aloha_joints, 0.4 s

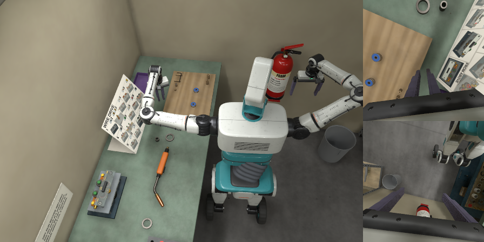R joints -16 127 24 112 -55 81 -148, 381 -337 219, 0 0 -100, 0 100 0, 128. L joints 74 82 -66 87 87 -98 30, 408 542 107, 0 0 -100, -43 90 0, 21. Torso joints 308. Base. Camera -809 187 1600, 57 11 -82, 9 -99 -7
[1.291, 1.433, -1.147, 1.527, 1.524, -1.717, 0.525, 0.16, -0.277, 2.224, 0.422, 1.957, -0.962, 1.408, -2.575, 1.00, 0.308, 0.000, 0.000, 0.000]

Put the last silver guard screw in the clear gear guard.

[1.418, 1.042, -1.219, 1.140, 1.406, -1.736, 0.665, 0.16, -0.274, 2.225, 0.425, 1.951, -0.956, 1.416, -2.578, 1.00, 0.305, 0.000, 0.000, 0.000]
